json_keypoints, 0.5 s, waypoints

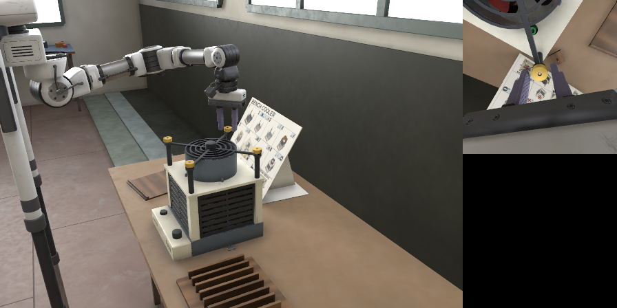R 728 -260 291, 0 0 -100, -68 73 0, 35. Base. Camera 214 -1379 725, 39 83 -40, 90 -43 -2
{"arm": {"points": [727.2, -259.9, 410.6, 746.4, -279.8, 290.7, 708.7, -239.5, 290.6]}, "base": [0.0, 0.0, 0.000]}

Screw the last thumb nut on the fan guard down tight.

{"arm": {"points": [727.4, -259.6, 410.5, 753.3, -250.4, 290.5, 701.2, -268.5, 290.6]}, "base": [0.0, -0.1, 0.000]}
